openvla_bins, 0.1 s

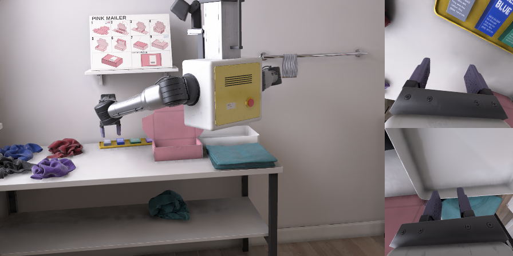R 113 -46 2347, 3 98 21, 98 -7 19, 34. L -425 30 2299, 3 98 21, 90 -12 41, 72. Base. Camera 591, -3 -98 -21

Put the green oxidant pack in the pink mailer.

128 128 128 128 128 128 93 128 128 128 128 128 128 196 135 123 128
